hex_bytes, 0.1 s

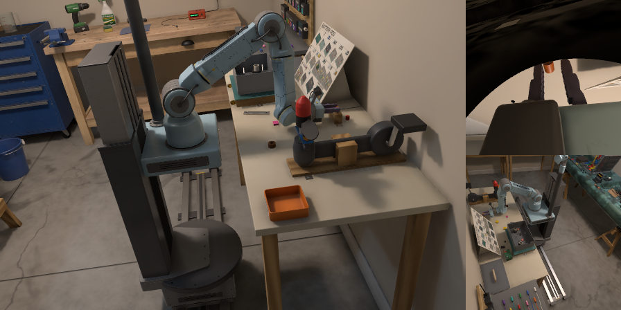R 328 658 1334, 99 6 9, -9 0 100, 24. Base. Camera 1539, -6 52 85, 99 11 0

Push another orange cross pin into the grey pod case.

7FE803805800800800FF5800800800
